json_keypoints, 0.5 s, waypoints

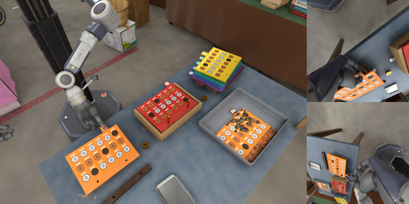R 536 -353 213, 48 85 -20, -10 -18 -98, 19, tips 15 30 124, 24 64 125, 6 64 125, -10 40 66, -22 40 59. L 623 -96 53, 97 3 -24, 24 1 97, 6, tips 15 -36 124, 24 -59 125, 6 -56 125, -10 -40 66, -22 -39 59. Base. Camera 1069 -197 727, -48 40 -79, 66 75 -2
{"right": {"points": [477.7, -454.8, 237.2, 537.8, -349.3, 232.0, 533.9, -356.1, 193.8], "thumb": [15.0, 29.6, 123.9], "index": [23.9, 63.7, 125.4], "middle": [6.2, 63.6, 125.4], "ring": [-9.8, 40.1, 66.1], "little": [-21.8, 39.6, 59.0]}, "left": {"points": [507.0, -100.2, 81.7, 626.4, -96.2, 65.0, 620.2, -96.4, 40.0], "thumb": [15.3, -36.5, 124.2], "index": [23.6, -58.6, 125.0], "middle": [6.3, -55.8, 125.5], "ring": [-9.8, -39.9, 66.0], "little": [-21.6, -38.9, 59.4]}, "base": [0.0, 0.0, 0.000]}

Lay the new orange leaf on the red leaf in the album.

{"right": {"points": [477.8, -454.6, 237.3, 538.0, -349.1, 232.0, 534.0, -356.0, 193.6], "thumb": [15.2, 29.5, 123.9], "index": [24.2, 64.5, 125.5], "middle": [6.5, 63.8, 124.5], "ring": [-9.8, 40.0, 66.1], "little": [-21.6, 39.6, 59.1]}, "left": {"points": [502.0, -99.9, 59.4, 621.6, -95.2, 72.9, 622.3, -97.9, 53.1], "thumb": [16.4, -49.3, 120.9], "index": [23.1, -55.7, 123.9], "middle": [5.9, -52.0, 123.0], "ring": [-9.9, -40.0, 66.2], "little": [-21.3, -39.3, 59.4]}, "base": [0.1, 0.1, 0.000]}
